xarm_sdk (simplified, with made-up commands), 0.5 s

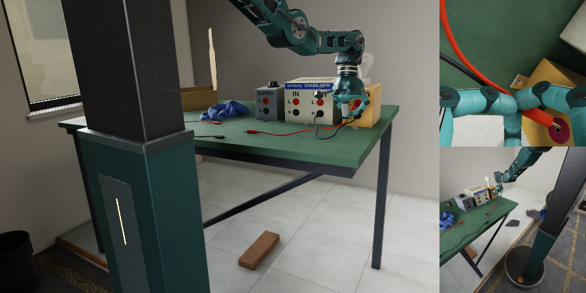R 627 -140 51, 45 5 -89, 88 11 45, 0, tips 0 -4 132, 8 5 138, -8 5 138. Base. Camera -436 -523 305, 70 65 -30, 66 -74 -8
arm.set_servo_cartesian([626.6, -140.3, 51.5, 153.0, 0.4, 96.6])
arm.set_gripper_position(0)
arm.move_thumb(0.0, -4.3, 132.4)
arm.move_index(8.4, 4.9, 137.8)
arm.move_middle(-8.1, 4.7, 137.8)
base.move(0.0, 0.0, 0.0)

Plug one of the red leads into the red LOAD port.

arm.set_servo_cartesian([636.3, -148.4, 48.7, 152.8, -0.3, 96.0])
arm.set_gripper_position(63)
arm.move_thumb(0.0, 3.9, 124.9)
arm.move_index(-16.6, -9.2, 113.2)
arm.move_middle(16.3, -9.3, 113.8)
base.move(0.1, 0.0, 0.0)
